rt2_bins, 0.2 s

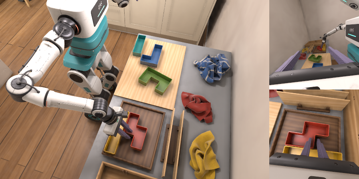R 440 -520 37, 45 -2 -89, -5 -100 0, 25. L 371 192 334, 25 -96 -10, -97 -24 -7, 128. Base. Camera 539 -786 935, -13 50 -85, 97 25 0

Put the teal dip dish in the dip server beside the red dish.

0 125 131 143 128 128 128 206 128 128 128 128 128 128 0 128 128 128
